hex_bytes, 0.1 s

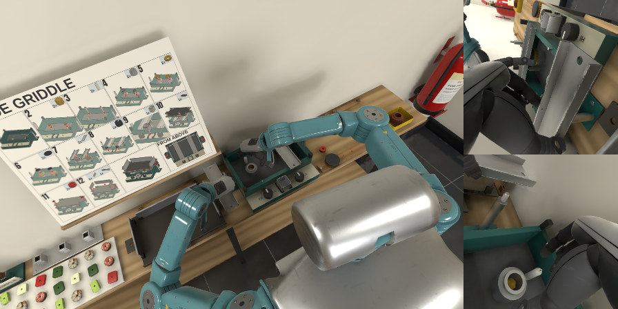R -26 828 520, 0 100 1, -88 -1 48, 49, tips 15 3 124, 15 90 126, 7 43 74. L -137 794 403, -26 82 51, -89 0 -46, 30, tips 15 -15 124, 15 -75 125, 6 -45 63. Base. Camera 912, -10 83 55, 99 12 0

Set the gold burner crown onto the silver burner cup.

77973F7B180280C8337D6800800800800800800800800800800800800800800800D93800800800800800800800800800800800800
